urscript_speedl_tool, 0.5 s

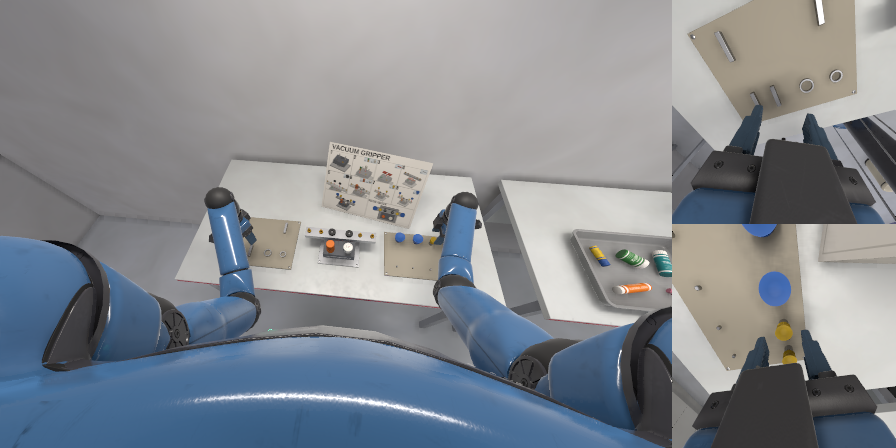R 412 811 428, 0 100 0, 10 0 100, 48. L -337 751 397, 0 100 0, 81 0 -58, 59. Base. Head 6 59. Camera 894, 0 86 51, 100 0 0

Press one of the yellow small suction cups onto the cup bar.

speedl(in_tool([0.001, 0.000, 0.044, 0.00, 0.00, 0.00]), a=5) # right
rq_move(124) # right
speedl(in_tool([0.000, 0.000, 0.000, 0.00, 0.00, 0.00]), a=5) # left
rq_move(95) # left
set_base([0.000, 0.000, 0.000])
set_head([0.00, 0.00])
